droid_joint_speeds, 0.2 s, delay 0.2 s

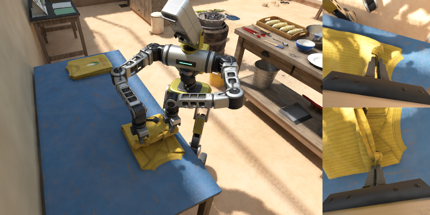R joints 85 21 -91 71 -94 86 -87, 533 -100 904, 0 0 -100, 67 74 0, 4. L joints 90 19 -99 100 -91 81 -141, 401 20 904, 0 0 -100, 68 74 0, 8. Torso joints 405. Base. Camera 1213 278 1795, -71 -28 -65, -36 93 0

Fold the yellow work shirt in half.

[-0.05, -0.13, -0.02, -0.20, -0.02, -0.05, -0.06, 1.00, -0.05, 0.06, -0.04, -0.04, -0.05, -0.05, -0.09, 0.94, 0.000, 0.000, 0.000, 0.00]
